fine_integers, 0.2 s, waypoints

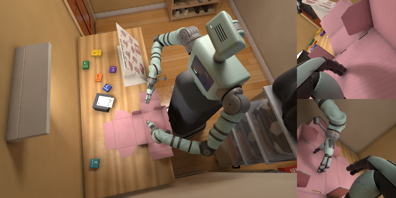R 348 -98 152, 17 17 -97, 69 68 24, 81, tips 13 -10 103, 17 89 104, 3 89 105. L 413 76 12, 1 -3 -100, -11 99 -3, 81, tips 12 11 102, 17 -89 104, 3 -90 105. Base. Camera 539 344 1300, -14 -35 -93, -90 43 -2
34771,-9846,15189,11755,27897,3472,8060,1259,-1024,10332,1744,8879,10433,331,8936,10507,41311,7606,1237,-1668,31265,-473,8060,1250,1108,10243,1738,-8873,10402,341,-9008,10471,0,0,0

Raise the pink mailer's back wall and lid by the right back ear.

39818,-8633,14989,10185,28962,2249,4752,1255,594,10439,1733,6377,10532,338,6467,10507,41241,7575,98,-1718,31411,-45,7268,1544,177,10535,1761,-8906,10454,247,-9167,10592,-16,7,3
